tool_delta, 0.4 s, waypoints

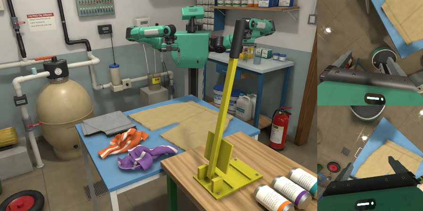R 61 447 1784, 0 100 0, 96 0 -29, 110. L 539 415 1652, 0 100 0, -96 0 29, 110. Base. Camera 1586, -2 41 91, 100 5 0

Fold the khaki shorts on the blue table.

R499500500500500500500 L501500500500500500500 B521383604
